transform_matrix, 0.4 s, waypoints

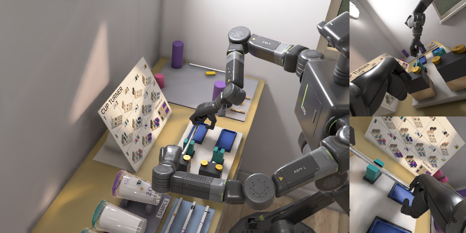R 412 -201 876, 0 0 -100, 92 -40 0, 14, tips 17 27 106, 17 68 108, 7 44 74, -10 40 66, -22 39 60. L 536 36 917, -16 -52 -84, 18 82 -55, 0, tips 21 -44 80, 17 -50 125, 6 -43 75, -10 -40 67, -22 -39 60. Base. Camera 669 1136 2029, -8 -77 -63, -100 6 6
right matrix: 0.398 0.917 0.001 0.412 0.917 -0.398 0.000 -0.201 0.000 0.001 -1.000 0.876; gripper: 0.014; thumb: 0.017 0.027 0.106; index: 0.017 0.068 0.108; middle: 0.007 0.044 0.074; ring: -0.010 0.040 0.066; little: -0.022 0.039 0.060
left matrix: -0.971 0.179 -0.158 0.536 0.236 0.818 -0.524 0.036 0.035 -0.546 -0.837 0.917; gripper: 0.000; thumb: 0.021 -0.044 0.080; index: 0.017 -0.050 0.125; middle: 0.006 -0.043 0.075; ring: -0.010 -0.040 0.067; little: -0.022 -0.039 0.060
base: 0.000 0.000 0.000

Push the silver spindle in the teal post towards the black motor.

right matrix: 0.397 0.918 0.001 0.418 0.918 -0.397 0.001 -0.191 0.002 0.000 -1.000 0.876; thumb: 0.017 0.026 0.107; ring: -0.010 0.040 0.065; little: -0.021 0.039 0.060
left matrix: -0.971 0.176 -0.161 0.534 0.235 0.828 -0.509 0.034 0.044 -0.532 -0.846 0.902; index: 0.016 -0.052 0.125; little: -0.023 -0.039 0.061
base: 0.000 0.000 -0.001
